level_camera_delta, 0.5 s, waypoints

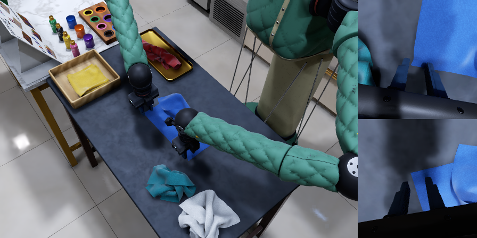R -130 1071 816, 3 100 2, 79 -4 61, 29. L 38 1071 616, 3 100 2, 79 -4 61, 29. Base. Camera 1104, 0 81 58, 100 0 0

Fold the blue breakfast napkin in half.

R501521500 L499520500500500500500 B500500500
